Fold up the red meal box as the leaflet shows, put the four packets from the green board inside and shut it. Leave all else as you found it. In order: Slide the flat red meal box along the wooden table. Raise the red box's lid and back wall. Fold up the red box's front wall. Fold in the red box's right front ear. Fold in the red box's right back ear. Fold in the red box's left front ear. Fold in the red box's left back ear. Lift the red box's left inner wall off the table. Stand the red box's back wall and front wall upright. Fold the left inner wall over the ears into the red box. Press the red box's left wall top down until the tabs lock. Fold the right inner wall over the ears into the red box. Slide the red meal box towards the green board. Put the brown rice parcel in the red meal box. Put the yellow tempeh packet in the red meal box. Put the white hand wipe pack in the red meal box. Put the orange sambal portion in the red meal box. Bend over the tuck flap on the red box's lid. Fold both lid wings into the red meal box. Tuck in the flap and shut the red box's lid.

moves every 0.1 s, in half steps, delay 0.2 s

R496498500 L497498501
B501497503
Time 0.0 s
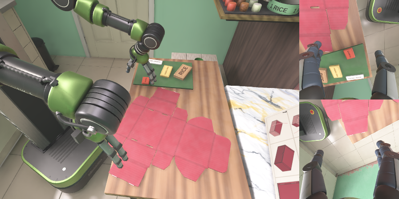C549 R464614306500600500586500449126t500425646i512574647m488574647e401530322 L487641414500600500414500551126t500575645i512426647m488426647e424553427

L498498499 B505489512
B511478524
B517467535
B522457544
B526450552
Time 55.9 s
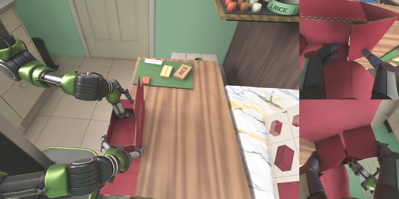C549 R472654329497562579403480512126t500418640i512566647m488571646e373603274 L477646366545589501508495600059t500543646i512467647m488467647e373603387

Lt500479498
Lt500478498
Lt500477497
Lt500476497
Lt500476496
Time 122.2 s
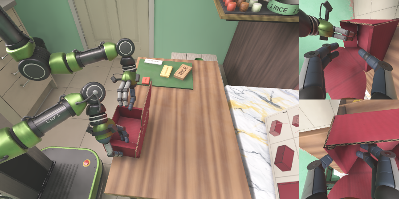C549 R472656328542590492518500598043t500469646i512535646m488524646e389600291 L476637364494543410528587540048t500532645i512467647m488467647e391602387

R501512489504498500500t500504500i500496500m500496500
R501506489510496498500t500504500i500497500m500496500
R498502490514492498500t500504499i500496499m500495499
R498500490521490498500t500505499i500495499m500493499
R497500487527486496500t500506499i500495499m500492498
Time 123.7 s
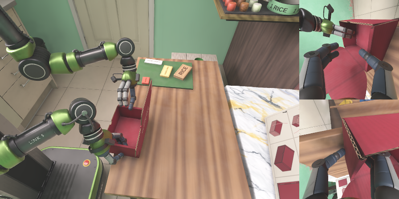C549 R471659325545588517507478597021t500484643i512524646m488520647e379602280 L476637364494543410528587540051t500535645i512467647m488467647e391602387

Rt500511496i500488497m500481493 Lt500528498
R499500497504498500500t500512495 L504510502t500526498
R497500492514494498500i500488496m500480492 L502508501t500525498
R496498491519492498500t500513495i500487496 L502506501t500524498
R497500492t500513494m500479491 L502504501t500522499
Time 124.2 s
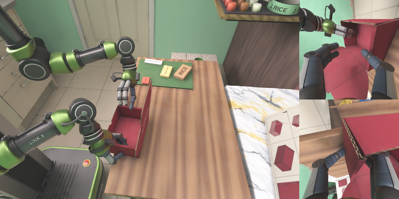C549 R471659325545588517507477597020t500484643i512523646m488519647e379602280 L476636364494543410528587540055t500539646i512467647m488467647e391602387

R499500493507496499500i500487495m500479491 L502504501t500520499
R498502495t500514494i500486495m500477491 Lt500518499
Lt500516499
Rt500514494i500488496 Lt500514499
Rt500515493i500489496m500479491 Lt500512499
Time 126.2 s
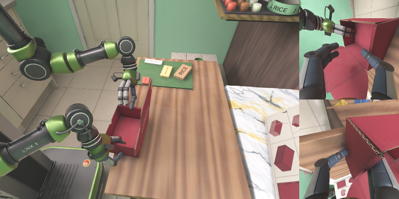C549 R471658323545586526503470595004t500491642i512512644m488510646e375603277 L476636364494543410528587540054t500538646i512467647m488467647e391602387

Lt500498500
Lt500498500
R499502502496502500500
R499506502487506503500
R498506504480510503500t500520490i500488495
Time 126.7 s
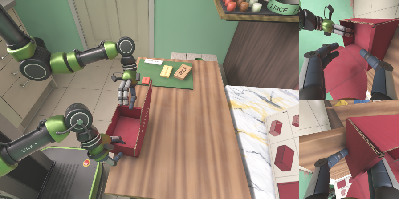C549 R471658323545586526503470595004t500491642i512512644m488510646e375603276 L476636364494543410528587540051t500535646i512467647m488467647e391602387

R498508504476512503500t500515494i500492497m500480490
R500506504473512504500t500514494i500493497m500482491
R501506503473512504500
R499504502480510503500t500517492m500481491
Rt500519489i500490496m500479489
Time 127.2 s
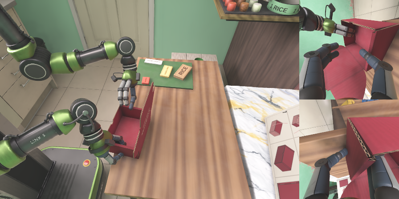C549 R471660324544588514508480598004t500490643i512512644m488509646e380602281 L476636364494543410528587540050t500535646i512467647m488467647e391602387

Rt500522487i500488495m500477488
Rt500524486m500476487
Rt500523487i500488495
hold
Rt500513494i500493498m500486494
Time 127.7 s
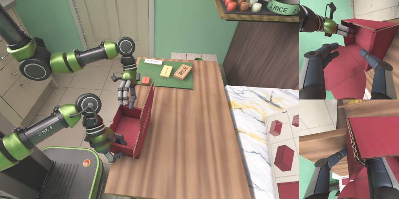C549 R471660324544590502514491599003t500490643i512511644m488509645e383602284 L476636364494543410528587540050t500535646i512467647m488467647e391602387

Rt500501500i500499500m500498500
Rt500499500i500501500m500501500
Rt500498500i500503500m500502500
Rt500497500i500504500m500503500
Rt500492501i500508501m500511500
Rt500480502i500518502m500522500
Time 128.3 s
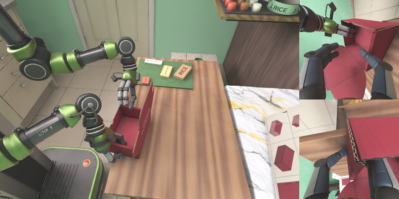C549 R471660324543590502514491599008t500487643i512514644m488511646e384602284 L476636364494543410528587540050t500535646i512467647m488467647e391602387

Rm500521500
Rt500486501m500514500
Rm500505500
hold
Ri500502500
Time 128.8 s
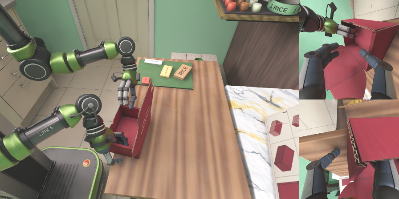C549 R471660324543590502514491599047t500468645i512531646m488533646e384602284 L476636364494543410528587540050t500535646i512467647m488467647e391602387

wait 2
R500496500500502500500
R500486500500508500500
R501472498500510500500
R501452498
R500436496509502500500
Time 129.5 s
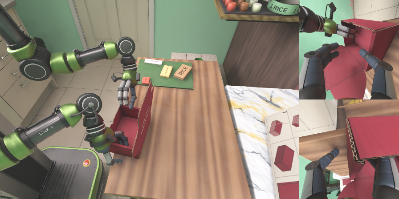C549 R471659324543590501516491598050t500466645i512533646m488533646e384601285 L476636364494543410528587540050t500535646i512467647m488467647e391602387

R496424491527492500500
R490420488543484500500
R488424489554478501500
R489432495558478501500
R495444502560478502500
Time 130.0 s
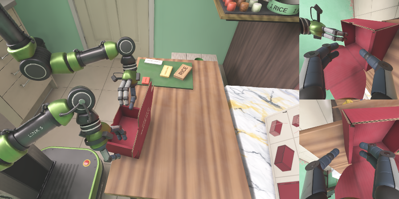C549 R471646323542589516513476596050t500466645i512533646m488533646e381602281 L476636364494543410528587540050t500535646i512467647m488467647e391602387

R498458508560480502500
R501470512560482502500
R500480513561482500500
R500486513562484498500
R500498513560486497500
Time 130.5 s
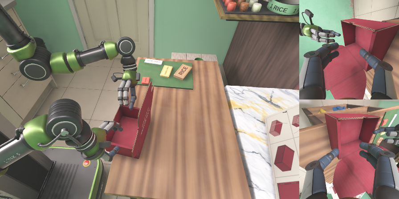C549 R470636325536573558501438578050t500466645i512533646m488533646e373603274 L476636364494543410528587540050t500535646i512467647m488467647e391602387

R500512513556488495500
R501524512545490496500
R500530504529494497500
R498530499
R496532498t500497501i500500501
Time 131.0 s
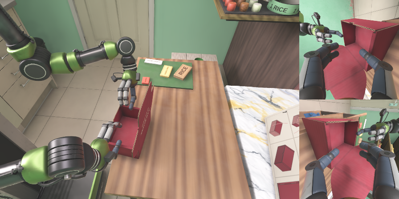C549 R470636329530547583493414551050t500466645i512533646m488533646e368603273 L476636364494543410528587540050t500535646i512467647m488467647e391602387

R496532500t500493502
R495528502t500488503
R495518504t500483503
R495504509t500478504
R495498509t500475504
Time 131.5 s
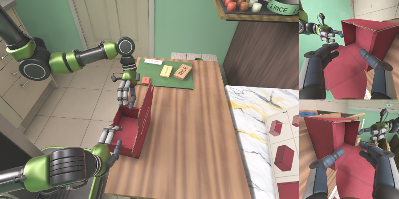C549 R470640328530541586491412546036t500480643i512533647m488533646e367603273 L476636364494543410528587540050t500535646i512467647m488467647e391602387

R495498509t500473504
Rt500474502
Rt500475501
Rt500475501
hold
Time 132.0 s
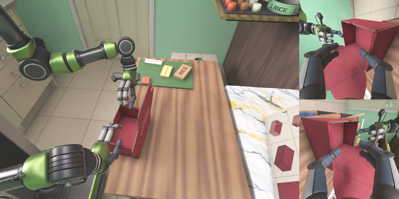C549 R470637329530542586491412546046t500471645i512533647m488533646e367603273 L476636364494543410528587540050t500535646i512467647m488467647e391602387

Rt500476500
Rt500476500
Rt500475500
R497512501 L500494500
R497506501t500475500 L500484500
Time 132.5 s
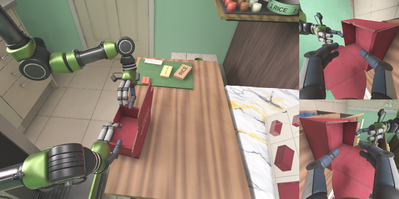C549 R470637329530541586491412546048t500468645i512533647m488533646e367603273 L476636364494543410528587540050t500535646i512467647m488467647e391602387

R497498501 L500476500
R498490499t500476499 L500470500
R497484496 L500468500
R497480492t500482499 L502468505
R497484467500502500500t500488499 L511478517500504500500
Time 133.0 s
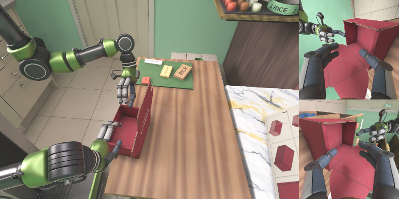C549 R470636329530542586492411546055t500461646i512533647m488533646e367603273 L476633364494543410528587540050t500535646i512467647m488467647e391602387

R493492438500504500500t500494500 L524490532500508500500
R493498436t500501500 L536500543500512500500
R493500456t500506501 L541504548500514500500
Rt500509501 L534504540500512500500
Rt500511500
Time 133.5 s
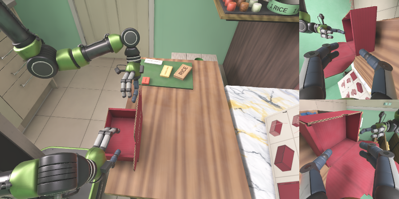C549 R469633321531541586493411546067t500449646i512533647m488533646e365603273 L480629370490543410529587539050t500534646i512467647m488467647e397601389

Rt500512500
Rt500510499
hold
hold
hold
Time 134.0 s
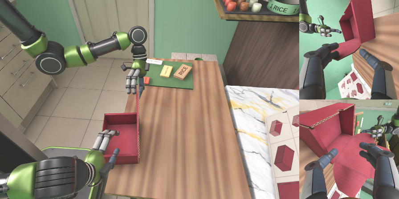C549 R469633319531542585493411546052t500464646i512533647m488533646e365603273 L484630374486543411531588537050t500534646i512467647m488467647e404599391

R500498496500494500500 L481500502
R500498491500486500500 L463502501500498500500
R502496483501476498500 L444506496500490500500
R502496479501468498500 L435512487499480502500
R503496472501464498500 L438516480499472502500
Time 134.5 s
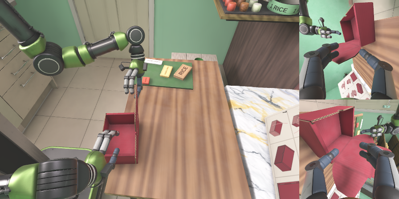C549 R469633319527542587491411545051t500466645i512533647m488533646e366603273 L481630374487543411531587538050t500534646i512467647m488467647e402600391

R503500468498464499500 L446520474499468502500
R504512457498472499500 L454528472497466501500
R502528452500480500500 L459536470497466501500
R501552462500490500500 L467552472497474501500
R498570481 L479566476499482502500
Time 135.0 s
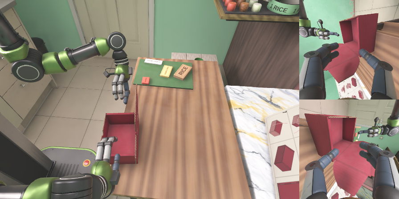C549 R470634312507541591480411542051t500466645i512533647m488533646e376603273 L470634369505542410521588542050t500534646i512467647m488467647e384603385

R498572499 L490568479
R498562504 L497560485
R498540504 L497538492
L497518496
hold
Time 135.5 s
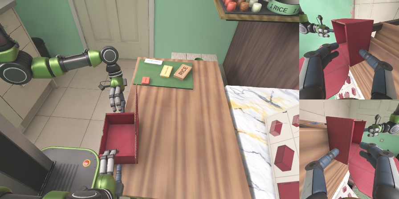C549 R470646309504541591479411541051t500466645i512533647m488533646e378603273 L467647365514542410516589543050t500534646i512467647m488467647e374603382

hold
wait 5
L499498502
hold
hold
hold
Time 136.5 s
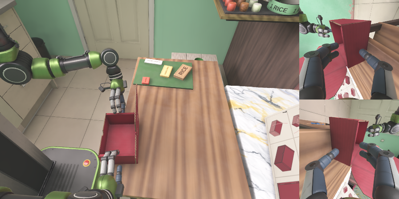C549 R470648309504541591479411541051t500466645i512533647m488533646e378603273 L467648365514542410516588544050t500534646i512467647m488467647e374603382

R497504514500502500500 L501502489500502500500
R495506527500504500500 L505506478500504500500
R495506531 L505506473
R497502528 L505504478
R507500526500502500500 L510500494500502500500
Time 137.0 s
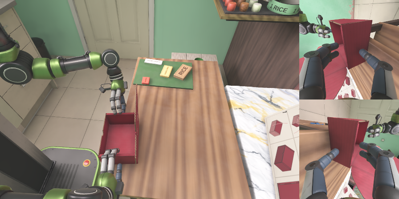C549 R469649312505541591479411542051t500466645i512533647m488533646e377603273 L467649363513542410517588543050t500534646i512467647m488467647e374603382

R517500529500504500500 L520500510500504500500
R529500540500506500500 L532500525
R537500550501506498500 L543500535498506499500
R543500556503506499500 L549500541498506499500
R546500560503506499500t500502501 L551500542498508499500t500498500
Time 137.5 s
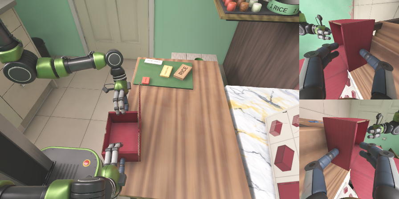C549 R473649318508542590480412543051t500465645i512533647m488533646e378603274 L471649364511542410517588544051t500535646i512467647m488467647e378603383

R545500561503508499500 L551500542498508499500
R545498561503508499500t500503501 L549500541498508499500
R544500563504508500500 L549498541498508499500t500497500
R546498564504508500500t500505500 L548498538497508501500t500496500
R546500564504508500500 L550500539497508501500t500495500
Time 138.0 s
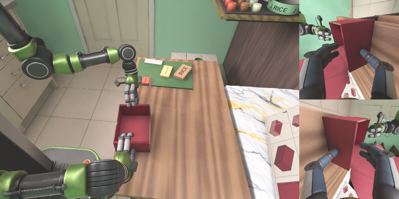C549 R482649328513543589483412545053t500463646i512533647m488533646e385602275 L482649374507543410520588543052t500536645i512467647m488467647e392602388

R546498564504506500500t500506500 L549500536497508501500
R541498559504506500500t500507500 L549500536497508501500t500493500
R533498553 L546500533496508500500
R520498540505504498500t500508500 L542500528496508500500t500492500
Rt500508500 L534500522
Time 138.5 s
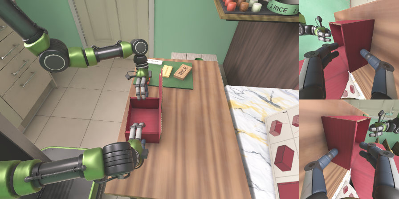C549 R491649338518544588486412546053t500463646i512533647m488533646e394600278 L492649384503543410522588543053t500537645i512467647m488467647e406598394

Rt500508500 L519498512t500492500
Rt500508500 L508498502
hold
hold
Rt500504499
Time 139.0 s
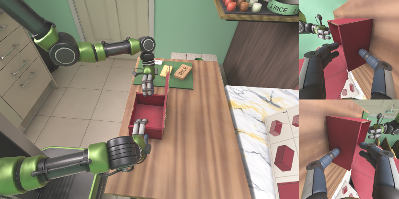C549 R493649342519543588486412546049t500467646i512533647m488533646e397599280 L498649388500542409523588541049t500533646i512467647m488467647e415594399

Lt500496499
R500498500t500503499 L498498499
R498498490 L498498508
R498474479t500502500 L499474520t500497500
R494430468 L501430530t500499500
R480398474493500501500t500497500 L486398527507500499500t500503501
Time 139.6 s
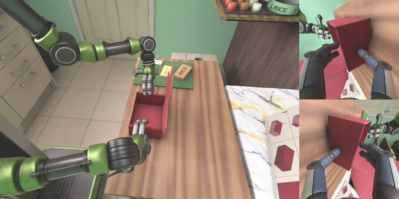C549 R493649341519542589486412545046t500470645i512533647m488533646e397599280 L498649389500542409523588541046t500530645i512467647m488467647e415594399

R457392492481504502500t500496500 L461392514519496498500t500504501
R432410510469506504500 L430410500533494497500t500504500
R415432521460508504500 L412430493540492496500
R414450523459508506500 L409448489542492497500
R424462522462508503500 L420462490538492497500
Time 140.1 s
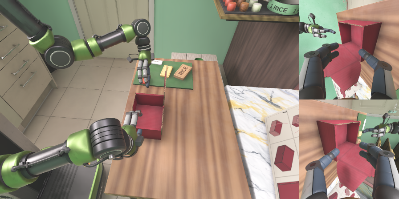C549 R486631339520552583488417555049t500467645i512533647m488533646e391601279 L492631393503552415523583552049t500533646i512467647m488467647e410597398

R445476515473506504500 L441474492528494498500
R469486509484504501500 L466486496
hold
hold
hold
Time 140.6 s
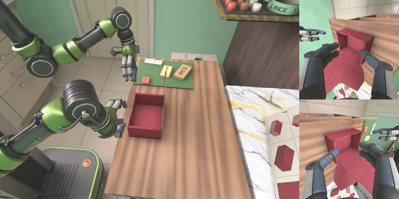C549 R474625342523569569493431572050t500466645i512533647m488533646e386602281 L479625392508569428521569569050t500534645i512467647m488467647e395601390

hold
hold
hold
R496500498 L496498498
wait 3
B500501500
B499508498
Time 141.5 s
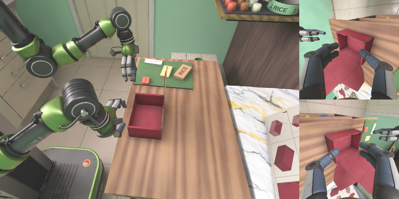C549 R474626342523569568493431572050t500466645i512533647m488533646e385602281 L479625392507569428521569569050t500534645i512467647m488467647e394601390

B497521495
B495536491
B493548489
L499502511 B492555488
B492555488
